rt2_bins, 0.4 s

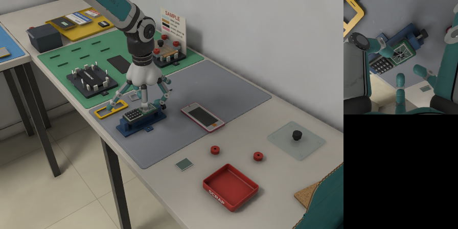R 547 358 72, 0 0 -100, 42 -91 0, 49, tips 0 -33 134, 112 -37 130, 19 26 133, -20 26 134, -113 -36 129. Camera 464 -505 706, 14 77 -62, 98 -21 -3

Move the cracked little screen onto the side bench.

0 128 127 116 128 128 128 183 128 130 127 128 128 128 127 127 127 129 127 127 128 128 128
